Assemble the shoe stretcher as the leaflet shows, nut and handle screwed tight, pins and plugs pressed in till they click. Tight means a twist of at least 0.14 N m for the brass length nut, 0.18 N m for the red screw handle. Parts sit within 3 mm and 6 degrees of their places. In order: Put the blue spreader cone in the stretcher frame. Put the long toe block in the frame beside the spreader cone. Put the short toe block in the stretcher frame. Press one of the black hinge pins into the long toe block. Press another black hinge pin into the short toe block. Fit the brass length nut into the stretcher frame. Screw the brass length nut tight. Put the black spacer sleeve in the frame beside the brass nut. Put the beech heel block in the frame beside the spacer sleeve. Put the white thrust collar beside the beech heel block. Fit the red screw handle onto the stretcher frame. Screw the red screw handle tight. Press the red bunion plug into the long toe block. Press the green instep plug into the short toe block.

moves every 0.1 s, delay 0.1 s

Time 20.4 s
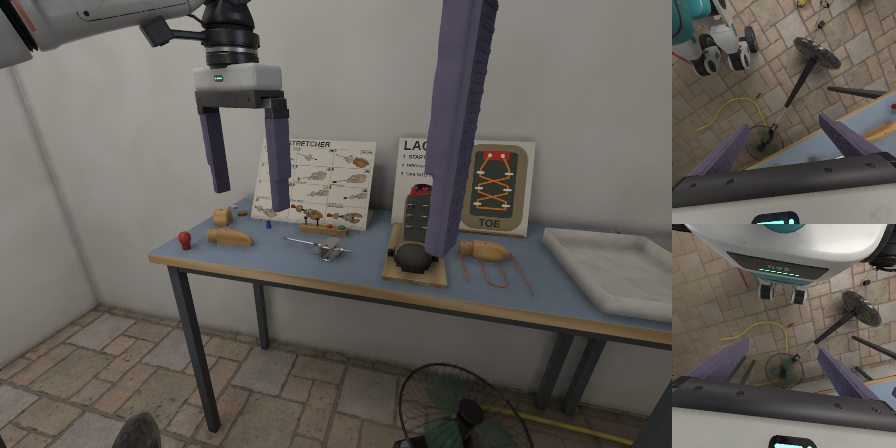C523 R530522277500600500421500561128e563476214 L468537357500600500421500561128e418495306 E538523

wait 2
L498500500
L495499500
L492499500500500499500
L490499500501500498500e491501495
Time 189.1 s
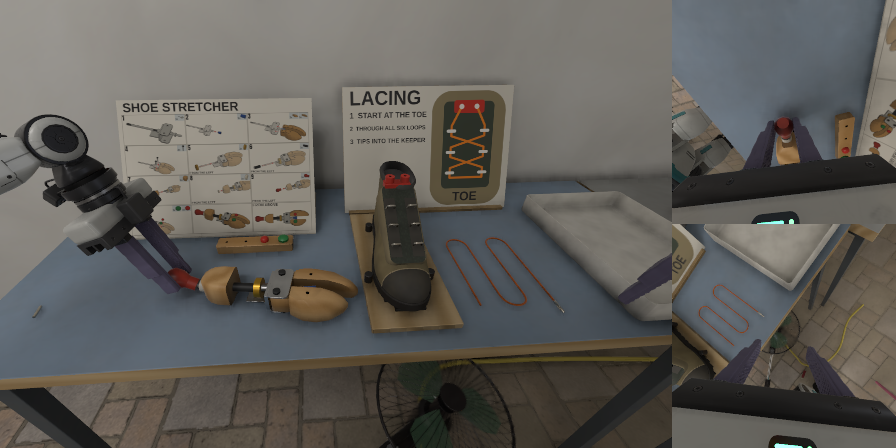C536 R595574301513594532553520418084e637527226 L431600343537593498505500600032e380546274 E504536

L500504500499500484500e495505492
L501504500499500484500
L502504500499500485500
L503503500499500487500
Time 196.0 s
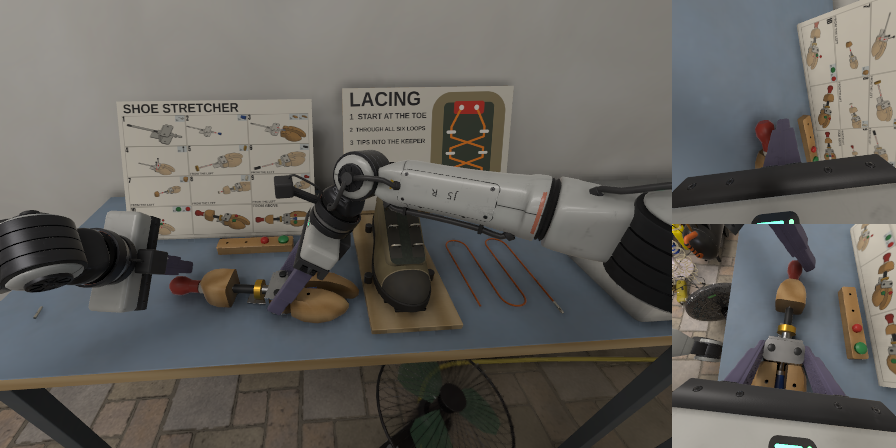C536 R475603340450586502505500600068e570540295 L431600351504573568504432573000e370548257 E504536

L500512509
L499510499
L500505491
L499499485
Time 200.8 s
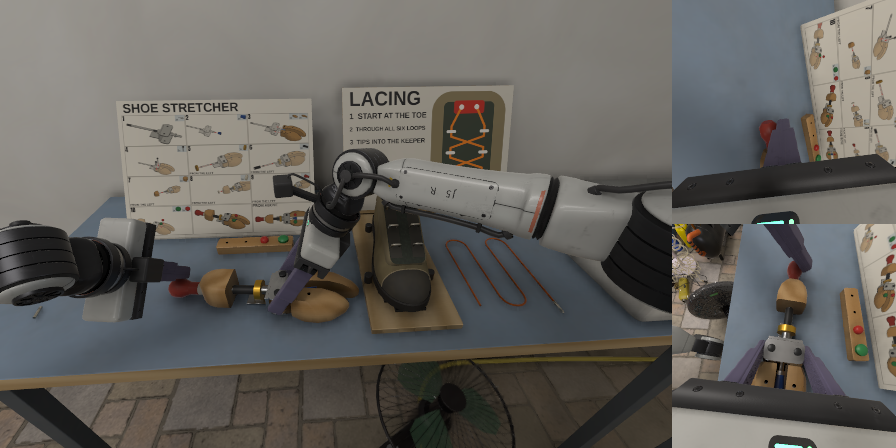C536 R475603339450587501503500600068e570540295 L431599347504572569504431572000e369548255 E504536

L501501513
L501511516e505501511
L501514515
L501511511
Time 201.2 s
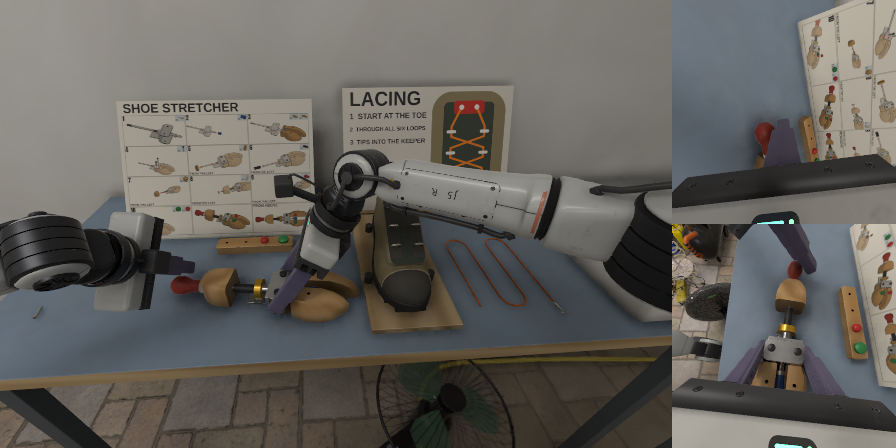C536 R475603340450586502505500600068e570540295 L431601352504573568504432573000e370549258 E504536

L500511501
L500508493
L499500487
L499494484
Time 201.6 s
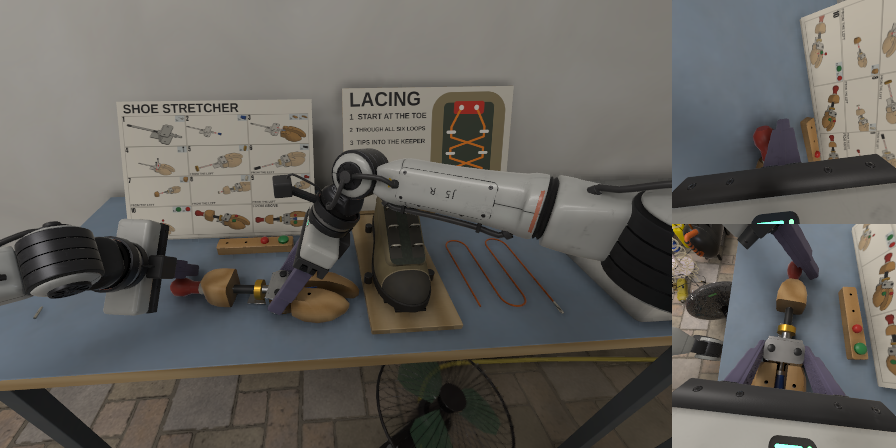C536 R475603340451587502504500600068e570540295 L431604353504572569504431572000e371550259 E504536

L499489483
L499488484
L500489494
L500492504
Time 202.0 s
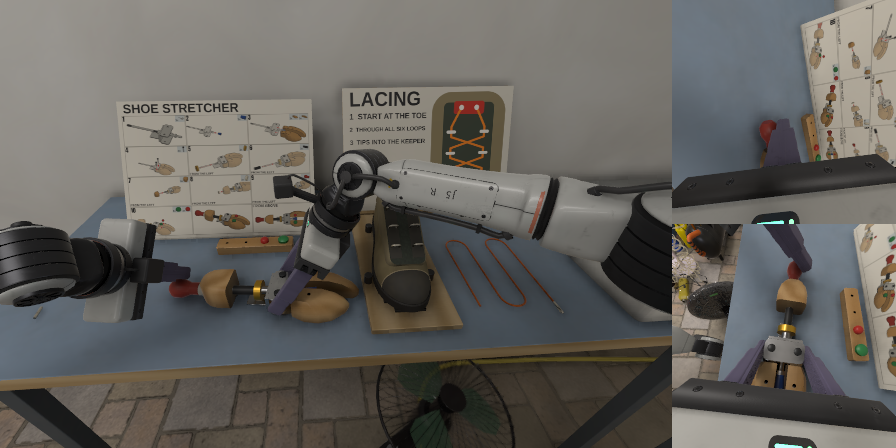C536 R475603339450587501503500600068e570540295 L431599347504572569504431572000e369548255 E504536

L501501513
L501511516
L501514515
L500512511
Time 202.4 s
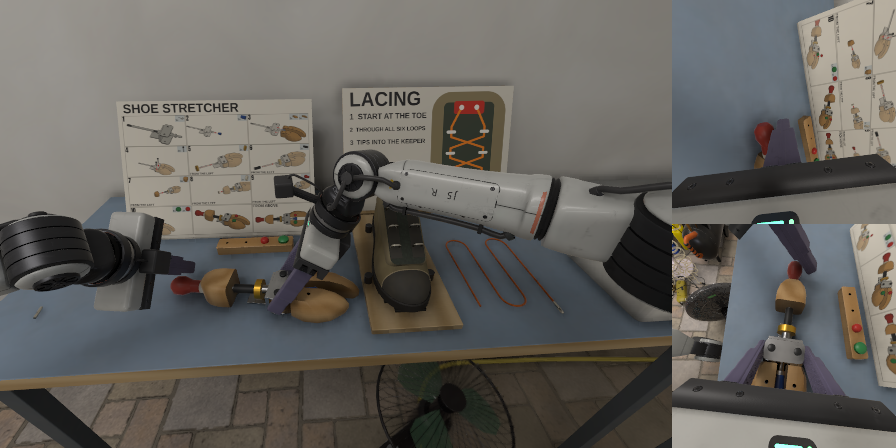C536 R475603340450586502505500600068e570540295 L431601352504573568504432573000e370549258 E504536

L500511502
L500508493
L500500487
L499494483
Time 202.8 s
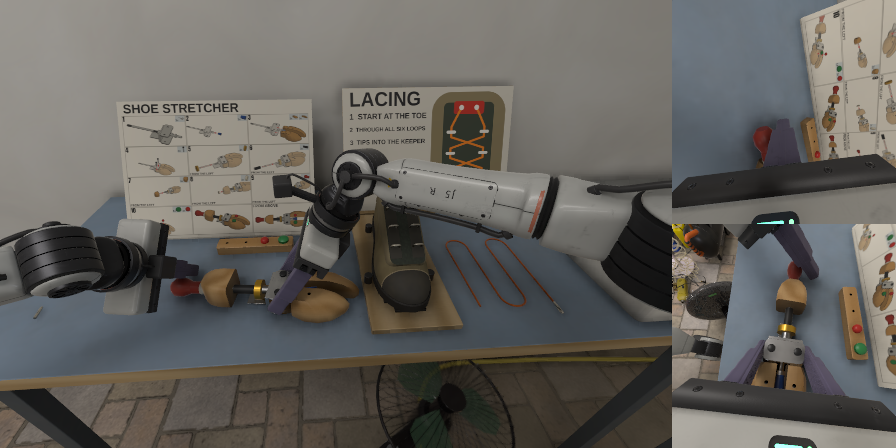C536 R475603340451587502504500600068e570540295 L431604353504572569504431572000e371550259 E504536

L499489483
L499488484
L499493489
hold
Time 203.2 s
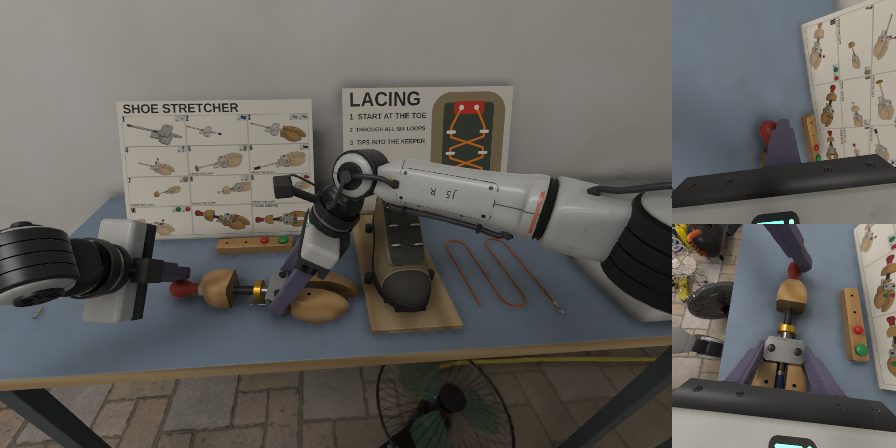C536 R475603339450587501503500600068e570540295 L431599347504572569504431572000e369548255 E504536

L500502497
hold
L500501498
L500497502
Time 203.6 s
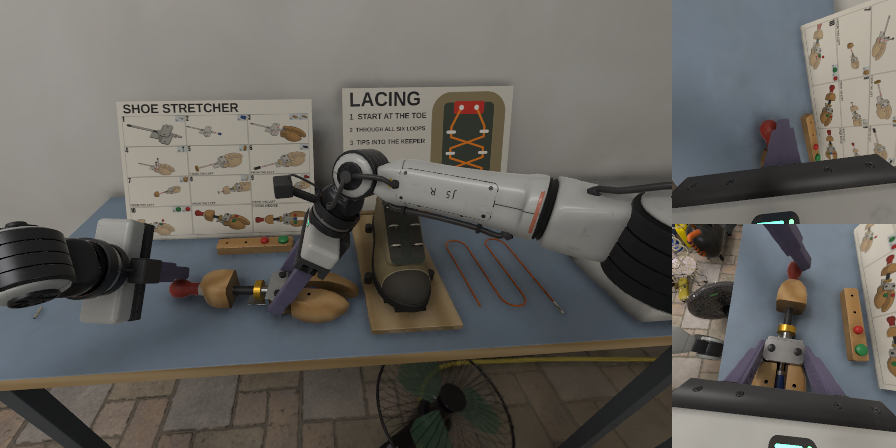C536 R475603339450587501503500600068e570540295 L431599347504572569504431572000e369548254 E504536

L500495507
L501501513
L501511517
L501514515
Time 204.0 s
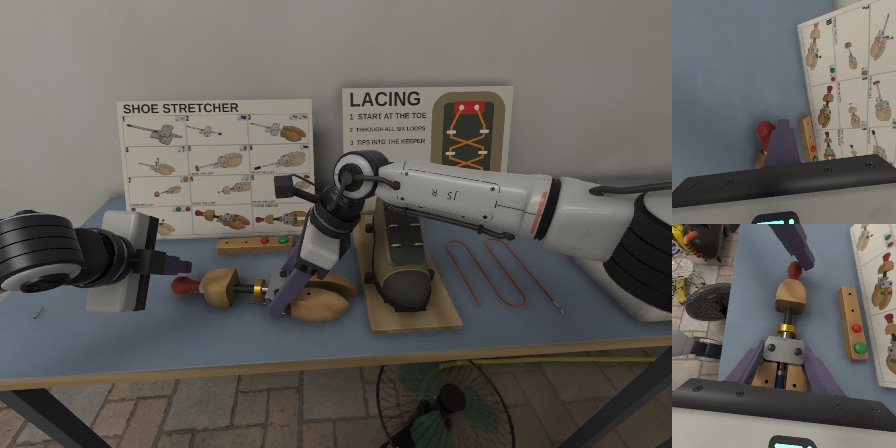C536 R475603340450586502505500600068e570540295 L431599351504573568504432573000e370548257 E504536

L501513510
L500511502
L500508493
L499500487
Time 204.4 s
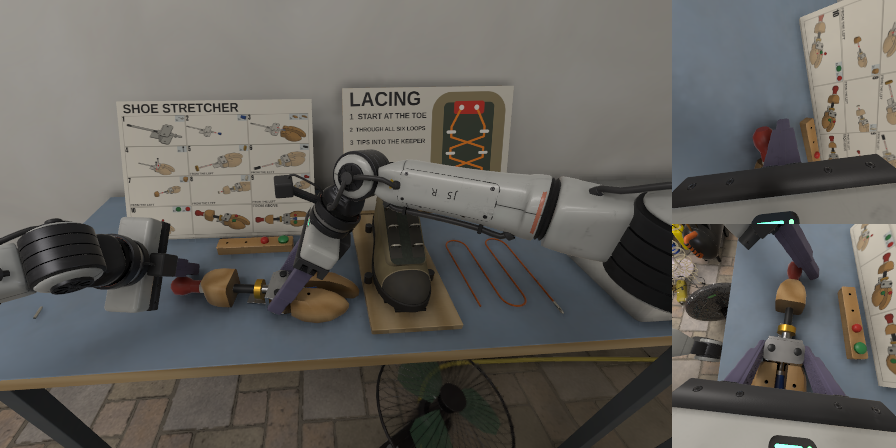C536 R475603340450587502505500600068e570540295 L431604354504573569504431572000e371551260 E504536

L499494483
L499489483
L499488484
L500489494
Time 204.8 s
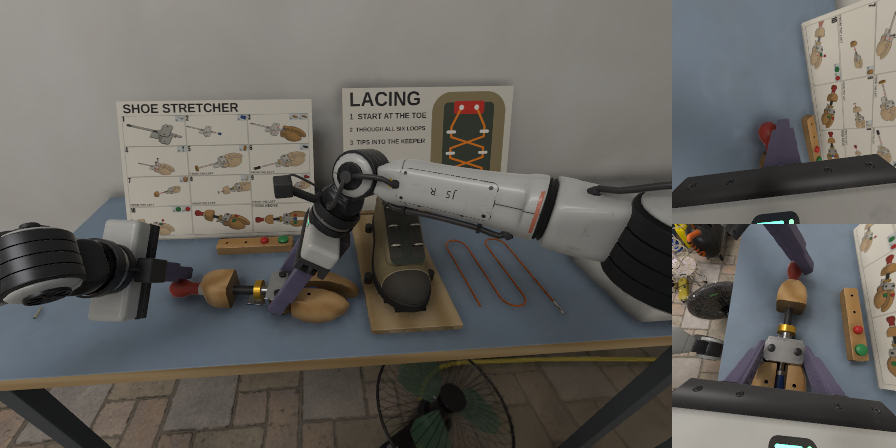C536 R475603339450587501503500600068e570540295 L431600348504572569504431572000e369549256 E504536

L500492504
L501500513
L501511516
L501515515e505503510
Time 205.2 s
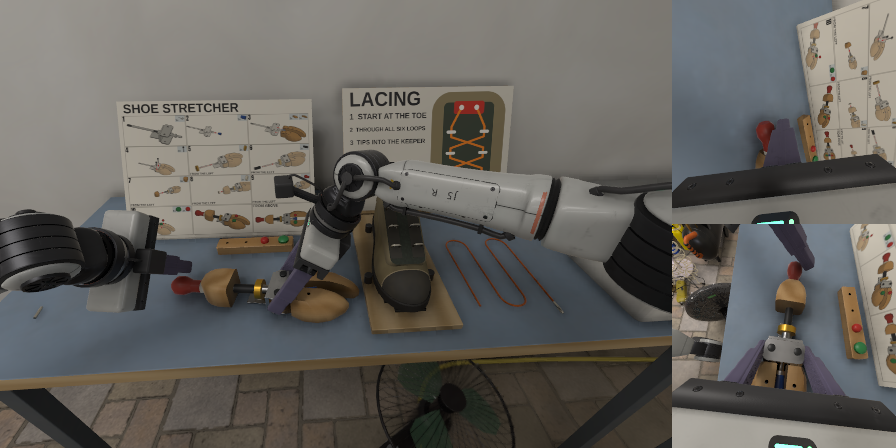C536 R475603340450586502505500600068e570540295 L431599351504573568504432573000e370549257 E504536

L501512511
L500510502
L500509493
L499500487
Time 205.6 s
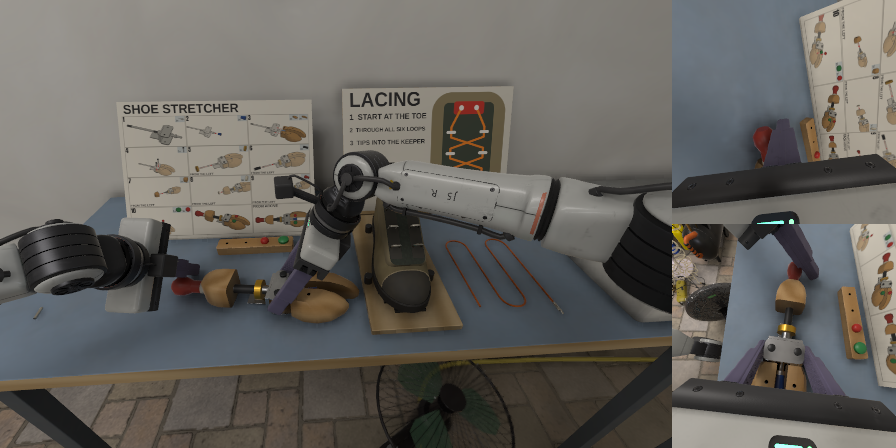C536 R475604340450587502505500600068e570540295 L431604354504573569504431572000e371550260 E504536

L499494483
L499489483
L499488484
L499489494
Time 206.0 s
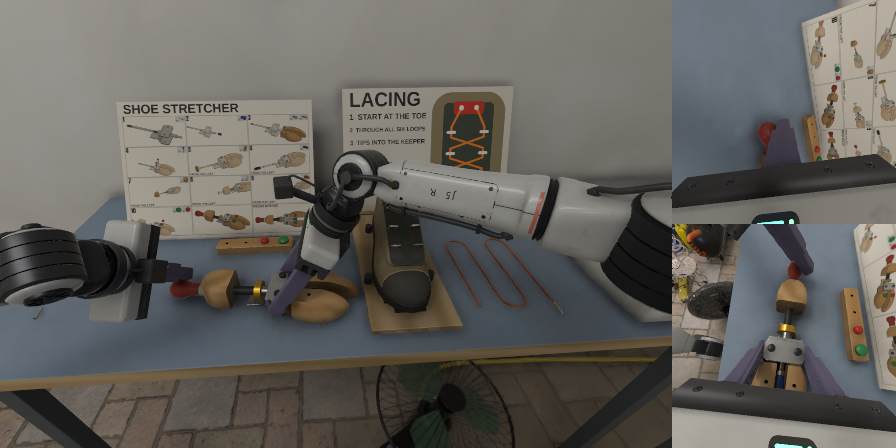C536 R475604339450587501503500600068e570540295 L431600348504572569504431572000e369549256 E504536

L500492504
L501501513
L501511516
L501514515
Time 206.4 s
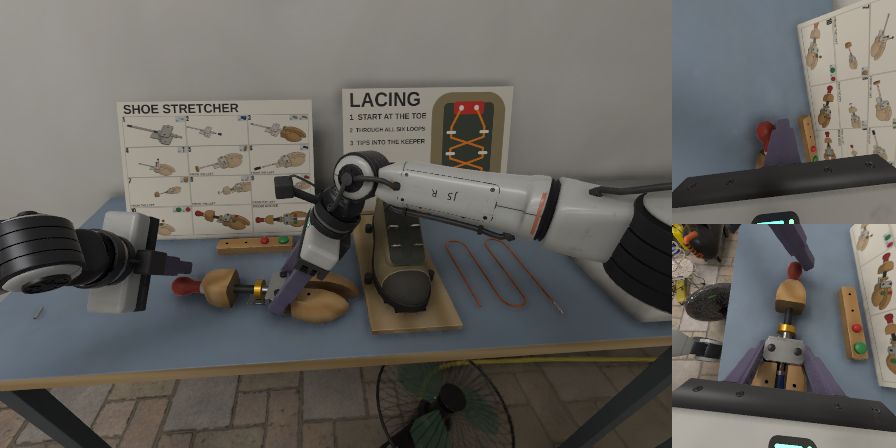C536 R475604340450586502505500600068e570540295 L431599351504573568504432573000e370548257 E504536

L501512511
L500510502
L500508493
L499500487
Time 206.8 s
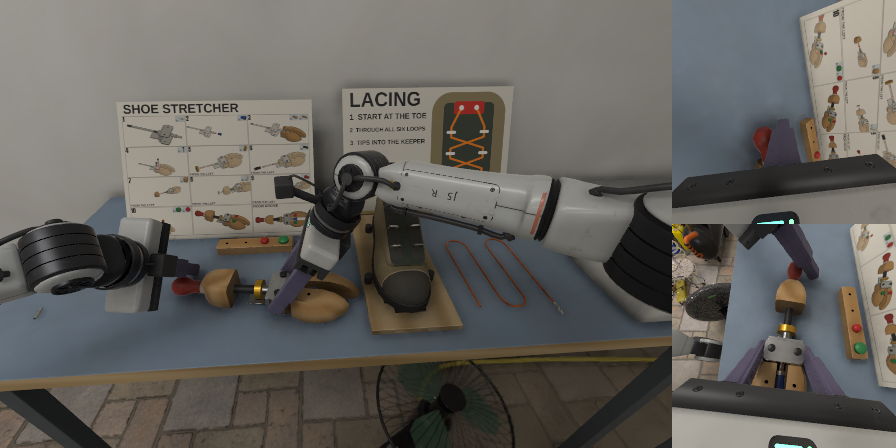C536 R475604340450587502505500600068e570540295 L431604354504573569504431573000e371551260 E504536

L499494483
L499489483
L499488485
L500489494
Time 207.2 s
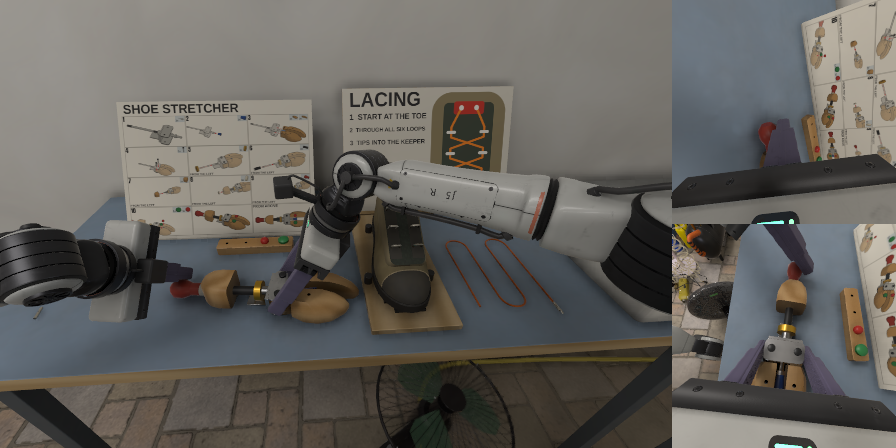C536 R475604339450587501503500600068e570540295 L431600348504572569504431572000e369549256 E504536

L500492504
L501500513
L501511516
L501515515
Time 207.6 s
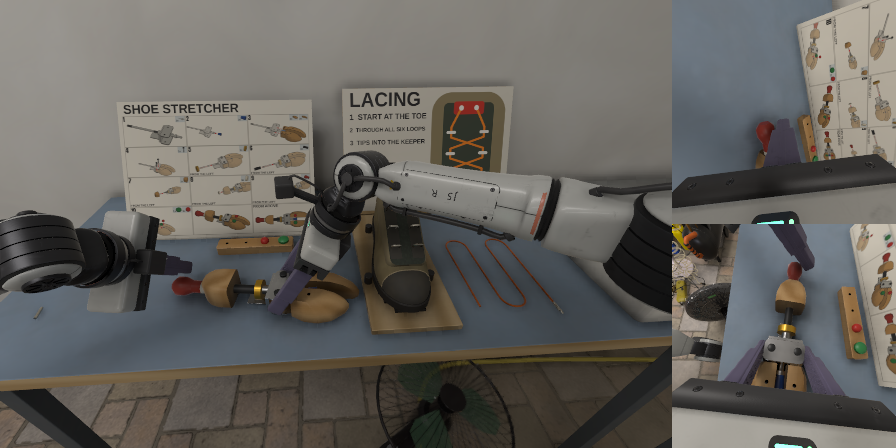C536 R475604340450586502505500600068e570540295 L431599351504573568504432573000e370549257 E504536

L501512511
L500510502
L500508493
L499500487
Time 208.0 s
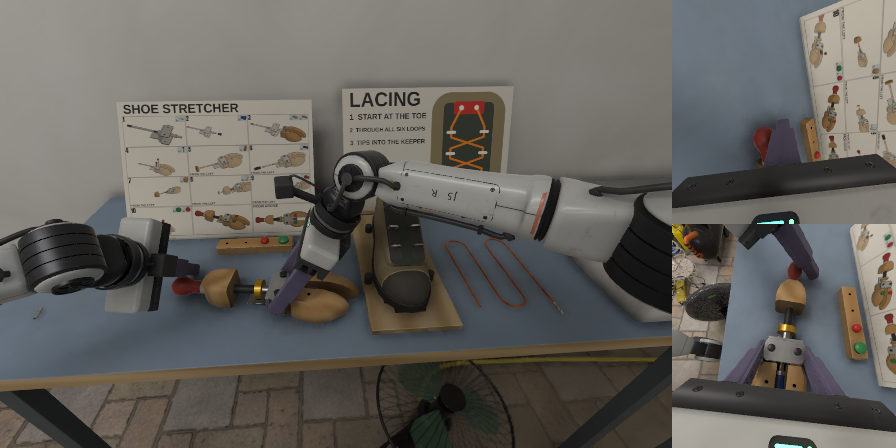C536 R475604340450587502505500600068e570540295 L431604354504573569504431573000e371551260 E504536

L499494483
L499489483
L499489484
L499494489
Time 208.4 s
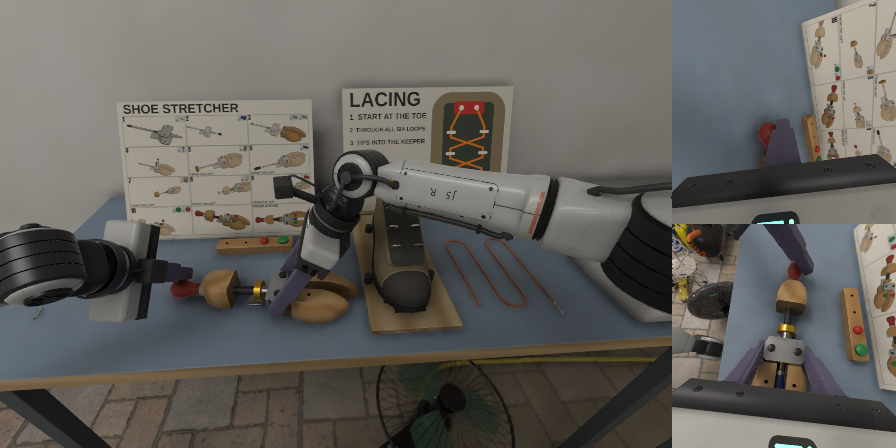C536 R475604339450587501503500600068e570540295 L431600348504572569504431572000e369549256 E504536

hold
hold
hold
L500497502
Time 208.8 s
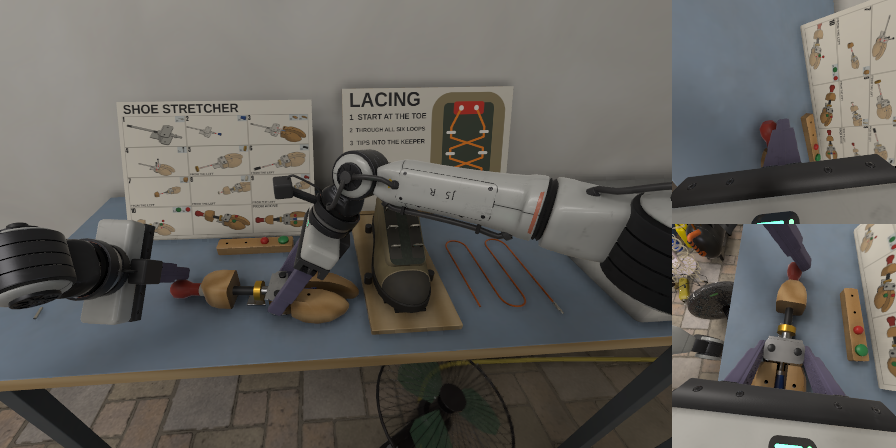C536 R475604339450587501503500600068e570540295 L431599347504572569504431572000e369549254 E504536

L500494507
L501501513
L501511516e505500512
Re500496500 L501514515e505501511
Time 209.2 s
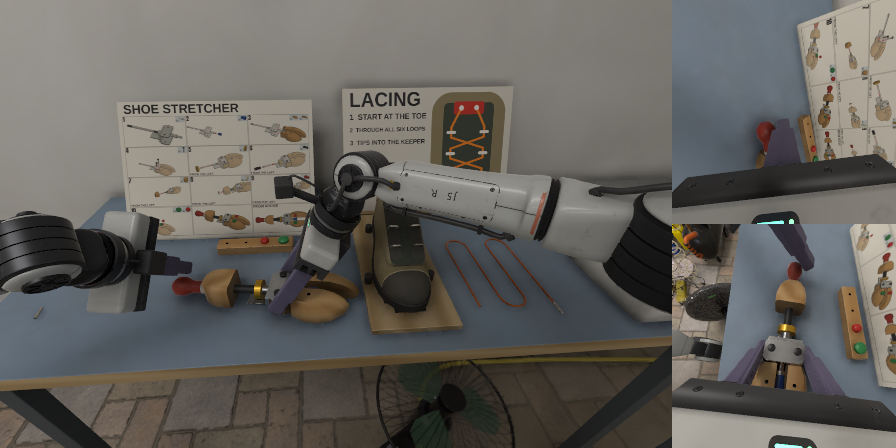C536 R475604340450586502505500600068e570540295 L431599351504573568504432573000e370549257 E504536

L500511511e504504507
L500511502
L500509493
L500500487
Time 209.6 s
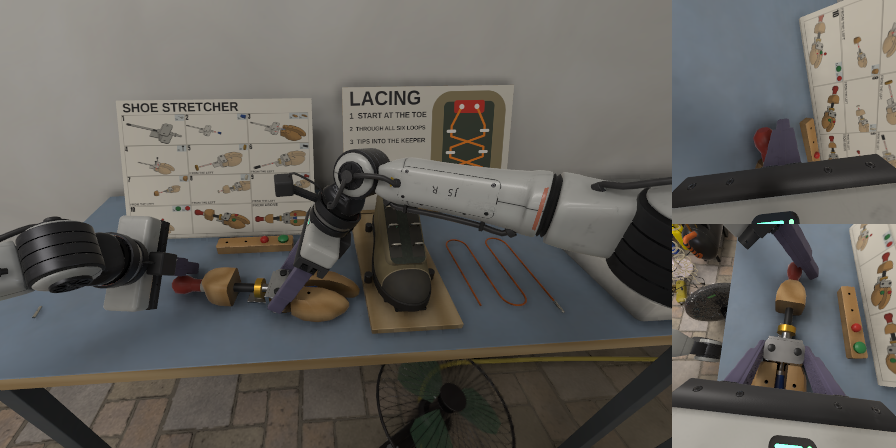C536 R475603340450587502505500600068e570539295 L431603354504573569504431572000e371549260 E504536

L499494483
L499489483
L499488485
L500489494
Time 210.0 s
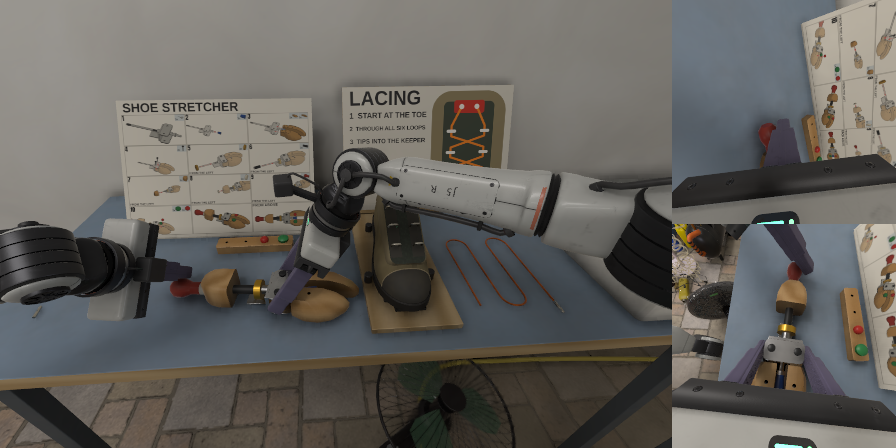C536 R475603339450587501503500600068e570539295 L431600348503572569504431572000e369548256 E504536

L501492504
L501501513
L500510517
L501514515
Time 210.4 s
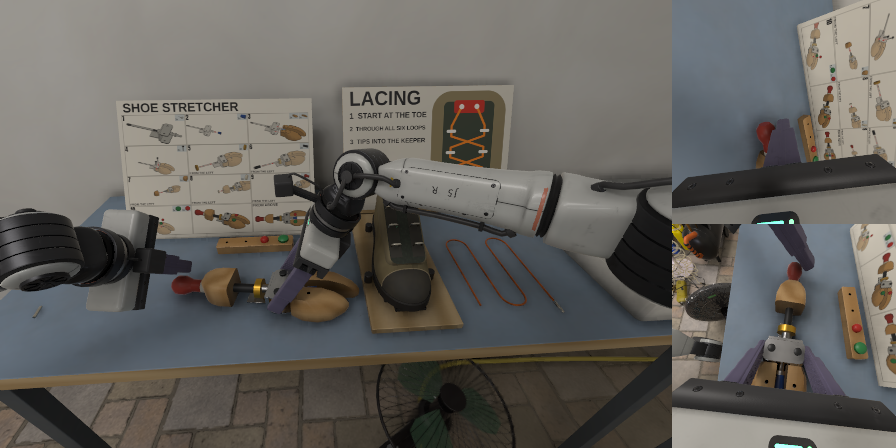C536 R475603340450586502505500600068e570539295 L431599351504573568504432573000e370548257 E504536

L501513510
L500511501
L500507493
L499500487
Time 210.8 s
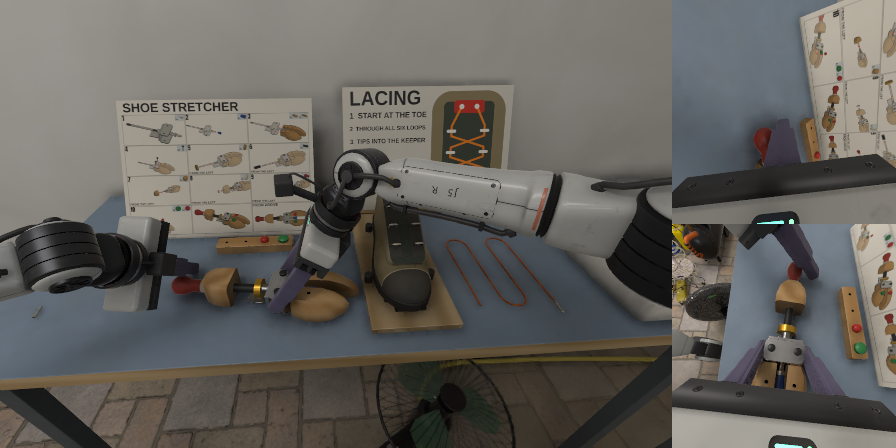C536 R475603340450587502505500600068e570539295 L431603354504573569504431572000e371550260 E504536

L499494484
L499489484
L499487485
L500489494
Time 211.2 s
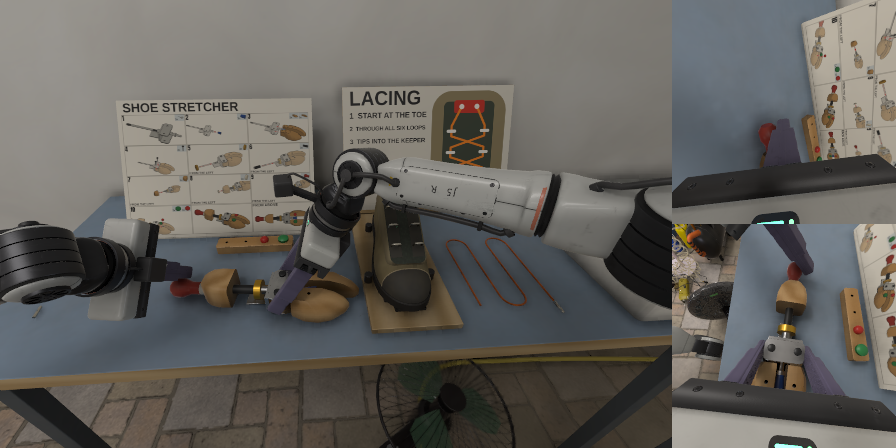C536 R475603339450587501503500600068e570539295 L431600348504572569504431572000e369548256 E504536

L500492504
L501500513
L501510517
L501515515
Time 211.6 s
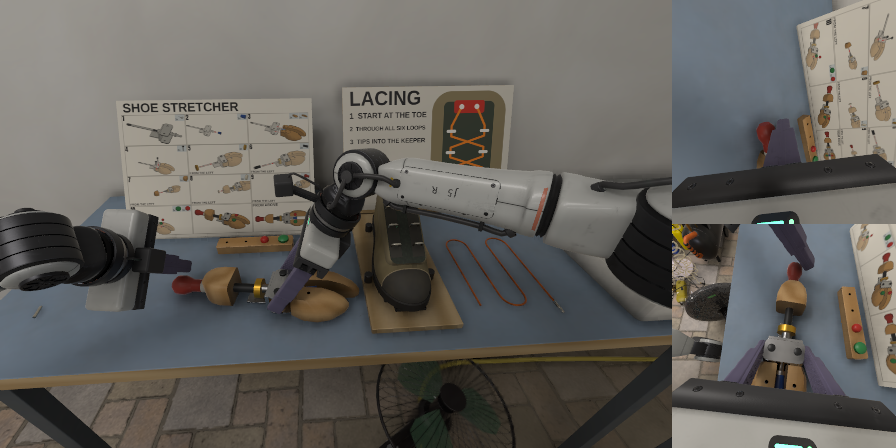C536 R475603340450586502505500600068e570539295 L431598351504573568504432573000e370548257 E504536

L501513511
L500510502
L500508493
L499500487
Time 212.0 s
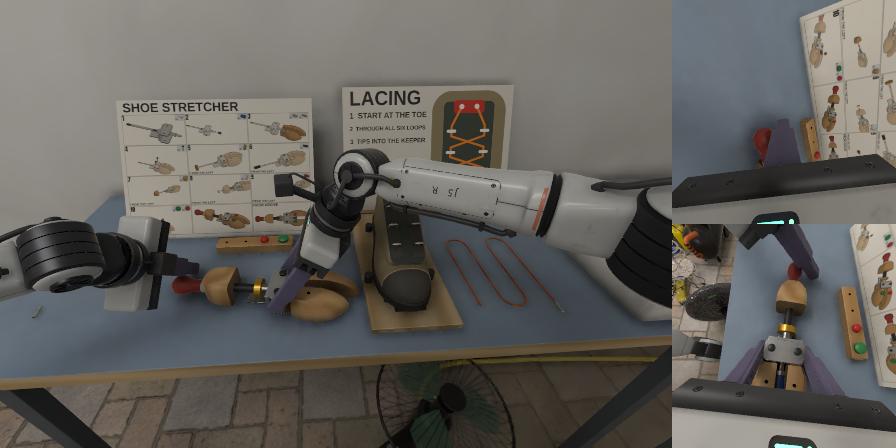C536 R475603340450587502505500600068e570539295 L431603354504573569504431572000e371550260 E504536

L499494483
L499489482
L500488484
L500492489
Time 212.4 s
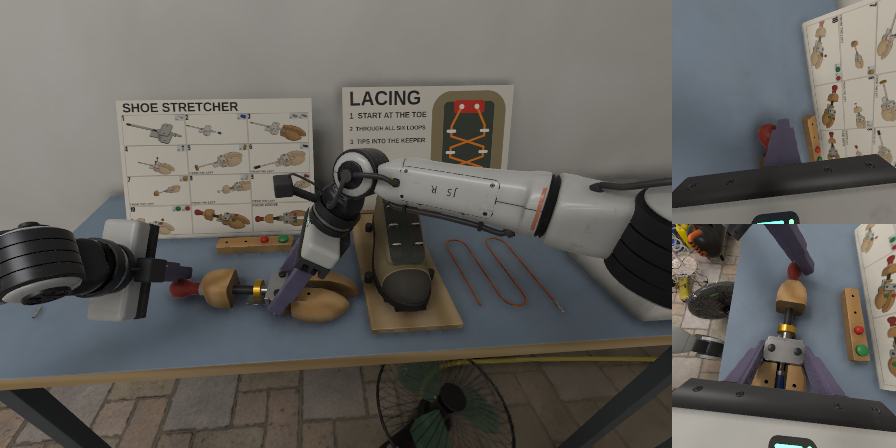C536 R475603339450587501502500600068e570539295 L431600348503572569504431572000e369549256 E504536

hold
hold
hold
L500489503
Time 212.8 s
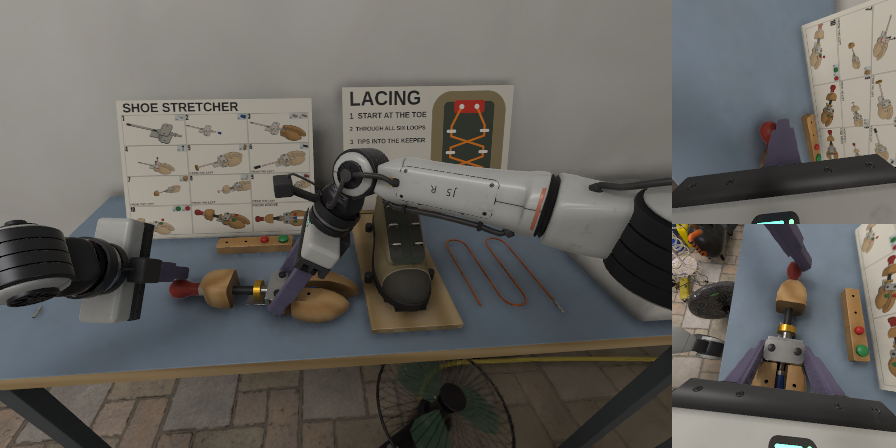C536 R475603339450587501502500600068e570539295 L431598346503573569504431572000e369548254 E504536

L501478506
L501482505
hold
L499499501
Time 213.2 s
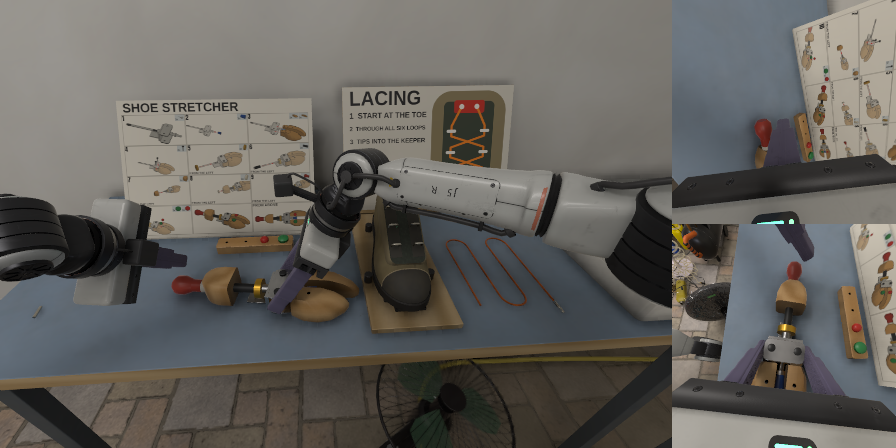C536 R475603340450587502505500600068e570539295 L431592348504573568504432573000e369547256 E504536

hold
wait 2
L499503495490502498540
L498505489480503496540
L499505486474504494540e505493513
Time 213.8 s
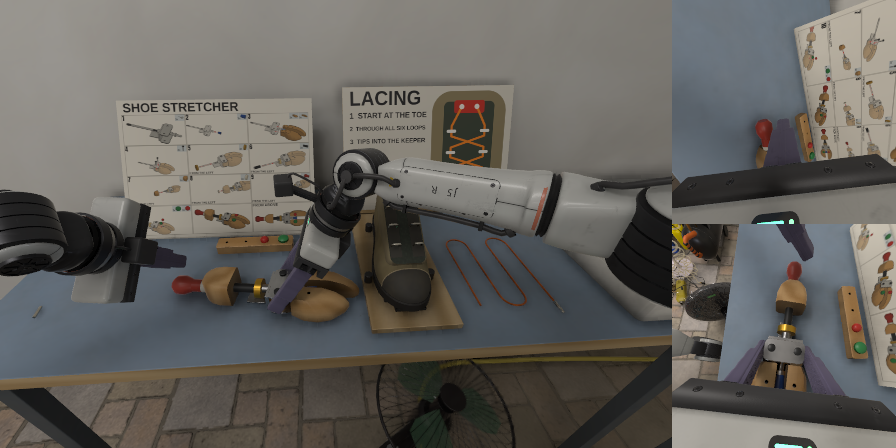C536 R475603340450587502505500600068e570539295 L431593347505577564504436577000e369546256 E504536

L499506485471505494540e510493521
L499506490470503496530
L500507495469501498500
L502507500470501500500
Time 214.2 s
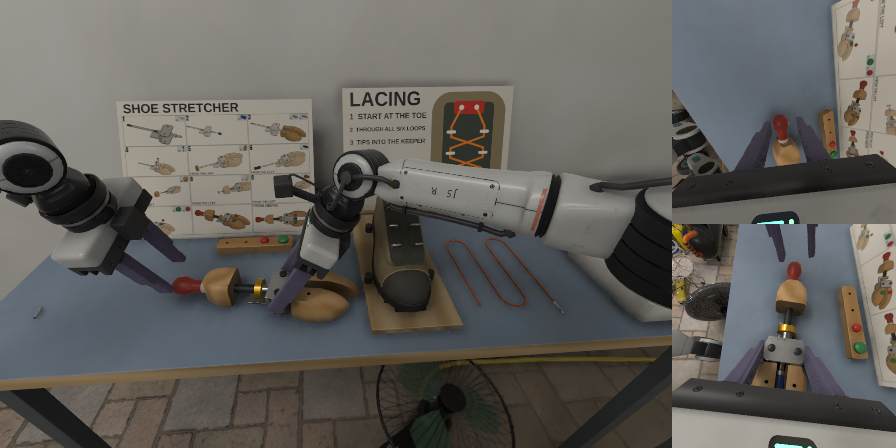C536 R475603340450587502505500600068e570539295 L430596342515595526505473596047e374544266 E504536

L502506503471500502500
L501506503472500503500
L500508502475500502500
L501513499480499502500
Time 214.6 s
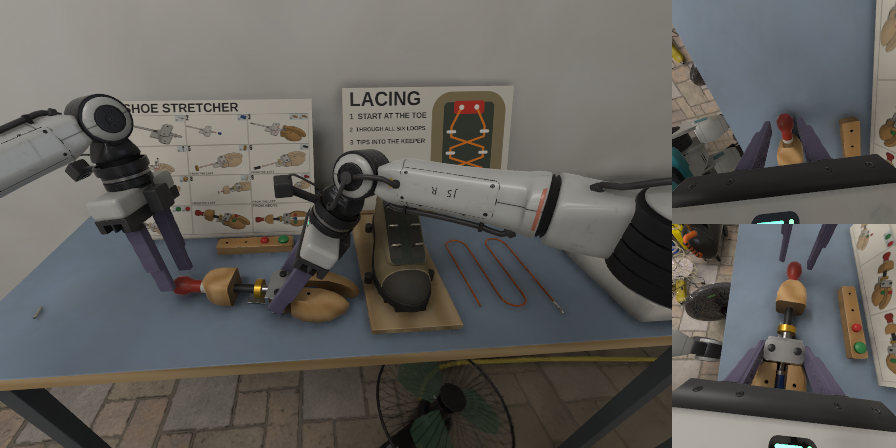C536 R475603340450587502505500600068e570539295 L431598342514597481506518598047e392544286 E504536

L502517496485499502500
L500513496492500502500
L499506499
hold
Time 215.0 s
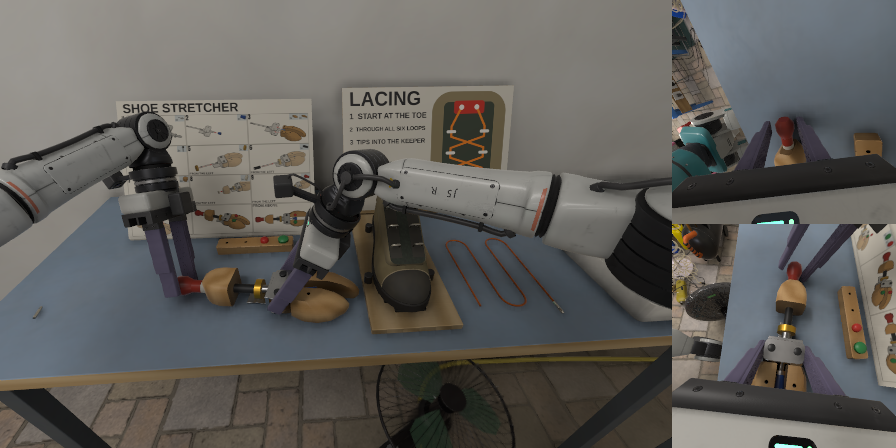C536 R475603340450587502505500600068e570539295 L432604341513590459506541591047e406546295 E504536

hold
L499500500500499500460
L499500500500499500460
L500500500500500500460
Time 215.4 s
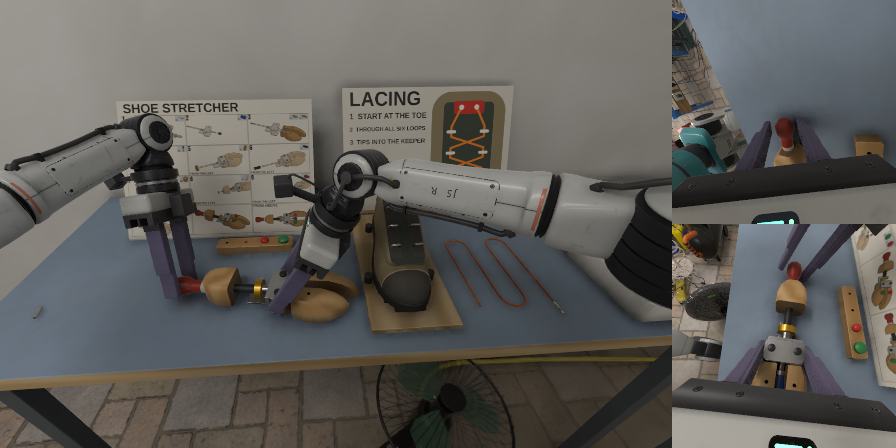C536 R475603340450587502505500600068e570539295 L431604341513590459505541591047e406546296 E504536

hold
L500500500500500500460
L500500500
L500500500501500500500
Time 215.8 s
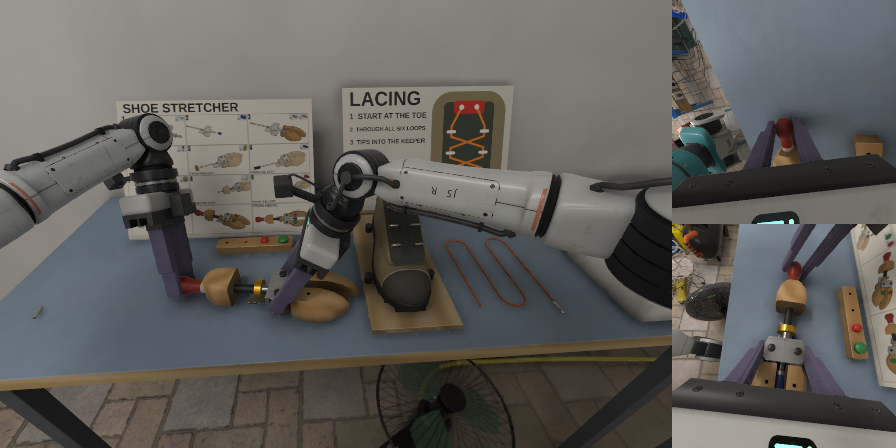C536 R475603340450587502505500600068e570539295 L431604341513590459505541591032e406546296 E504536

L500501501509500500500
L500501502517500499500e460498476
L499502502522500499500
L499501502526500498500
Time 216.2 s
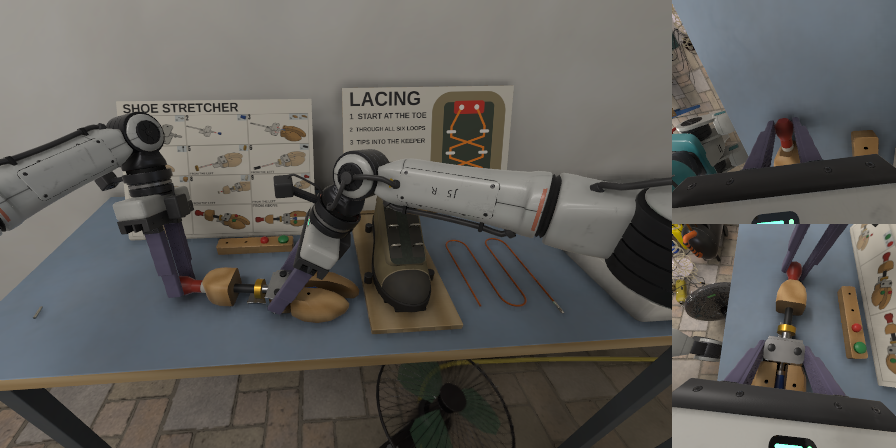C536 R475604340450587503505500600068e570539295 L432604342513595471505528596032e397546290 E504536

L499501503529500498500
L499501503532500498500
L499500503532500498500
L499499502527500498500
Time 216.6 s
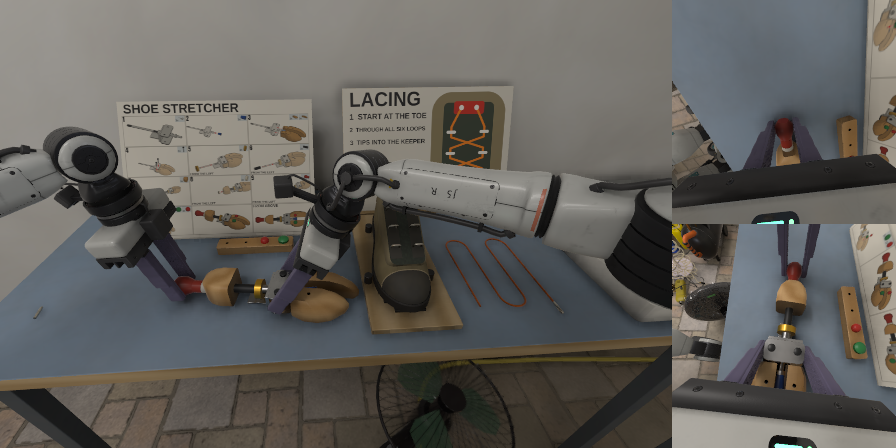C536 R475604340450587503505500600068e570539295 L431604343515598515505484599032e378547272 E504536

L500499502520501498500
L500499501510501499500
hold
L500499501501501500500
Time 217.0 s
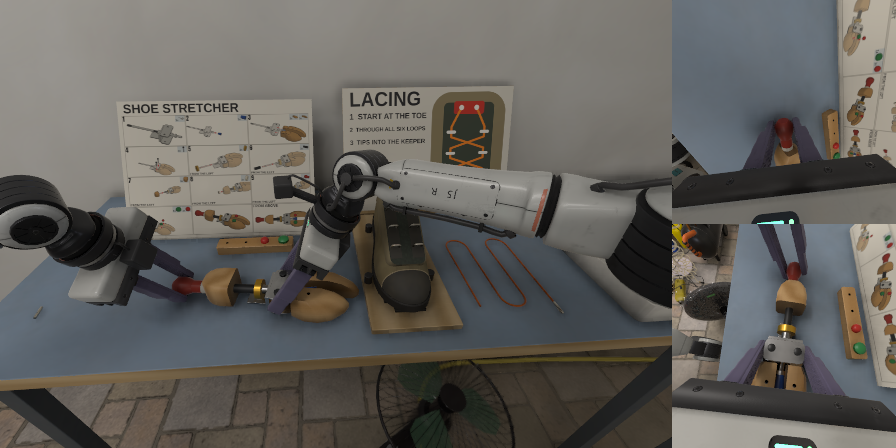C536 R475604340450587503505499600068e570539295 L432604343517589543504456589032e370548258 E504536

hold
hold
L500500500501500500510
hold
hold
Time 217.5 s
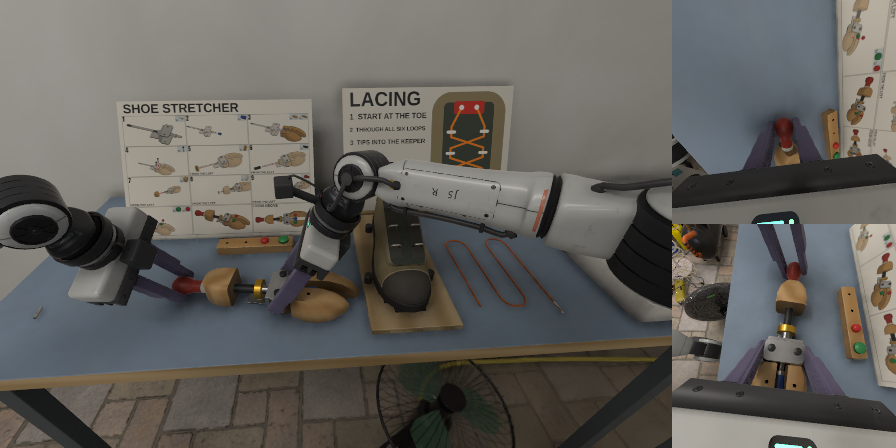C536 R475604340450586503505500600068e571539295 L432604343517589543505456589032e370548258 E504536

hold
hold
L500500500
L500500500498500500500
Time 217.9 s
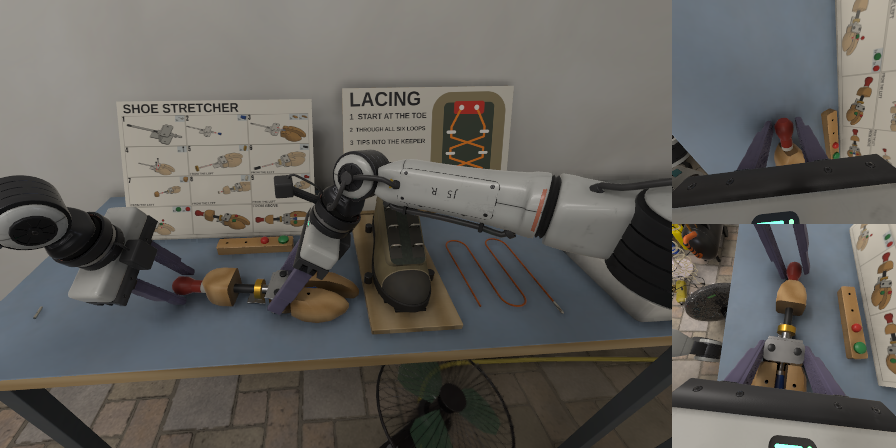C536 R475604340450586502505500600068e570539295 L432604343517588544505455589042e370548258 E504536

L499501500488500501500
L499502499477500501500
L501502498470500501500e530496548
L501500497467500502500
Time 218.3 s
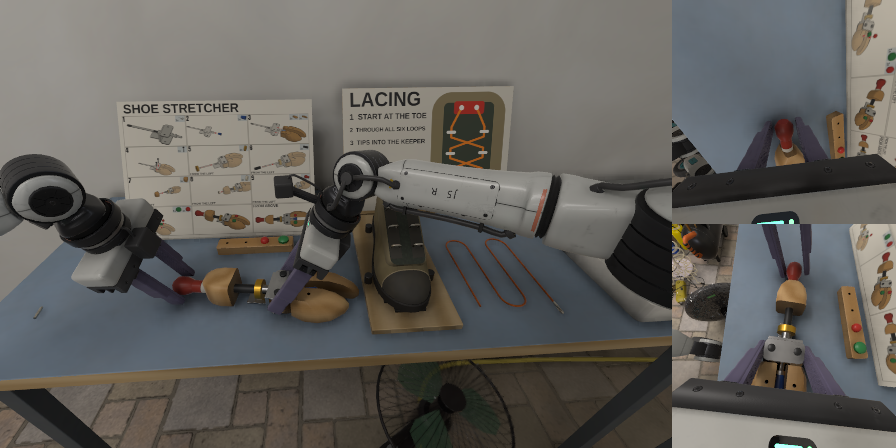C536 R475604340450587503505500600068e570539295 L431605343516595527505472596042e374548266 E504536

L500499497469500503500
L500500497471500502500
L500499498474500502500
L500499499478500502500
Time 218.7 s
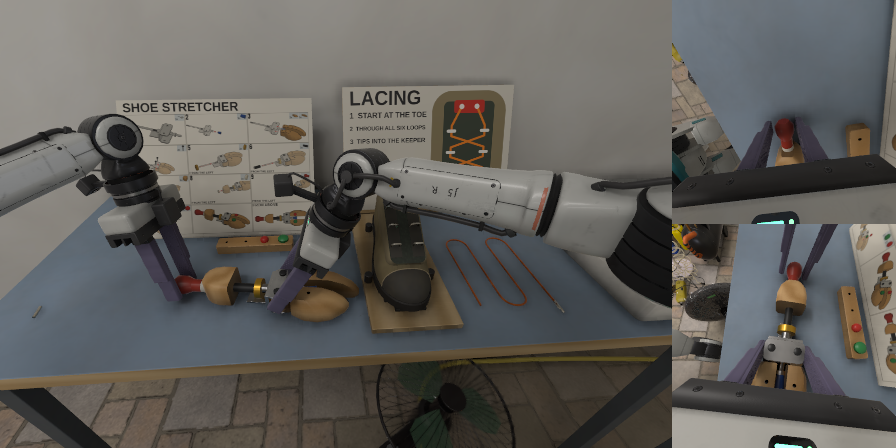C536 R475603340450587503505500600068e570539295 L431604342515597480505520598042e392546286 E504536

L499500499486500502500
hold
hold
hold
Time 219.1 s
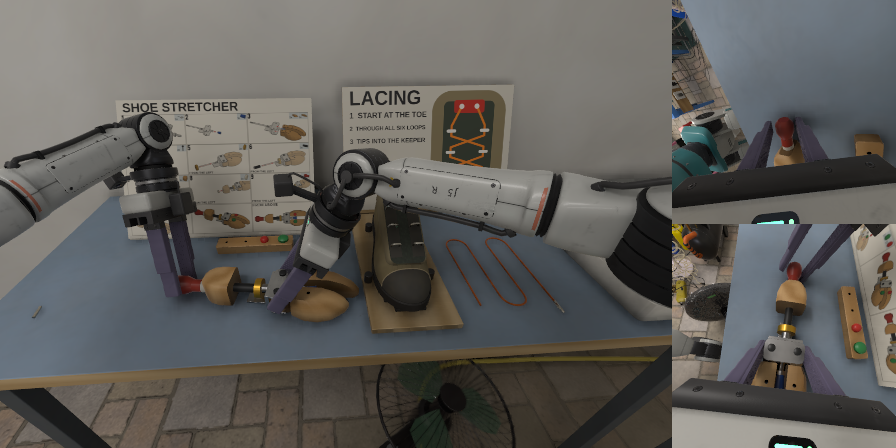C536 R475603340450586502505500600068e570539295 L432603341513590458506541591042e407545296 E504536

hold
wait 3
L500500500500500500460
L500500500500500500460
L500500500500500500460
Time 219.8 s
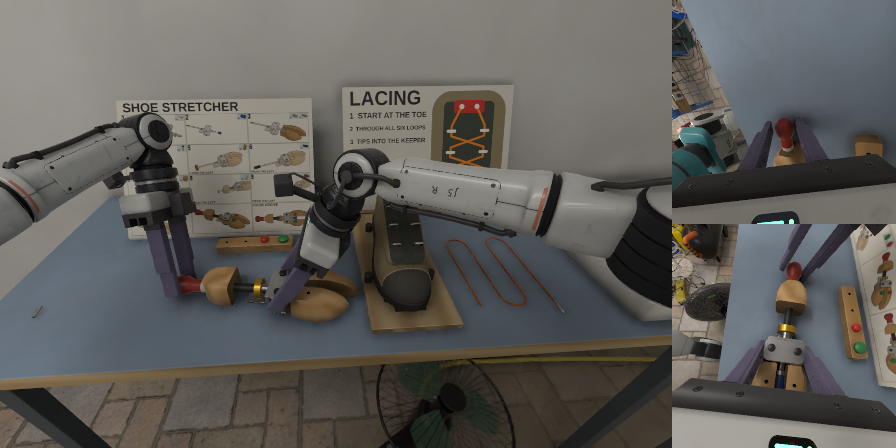C536 R475603340450586502505500600068e570539295 L431604341513590459505541591042e406545296 E504536

L500500500500500500461
hold
hold
L500500501503500500500
L500501502511500500500
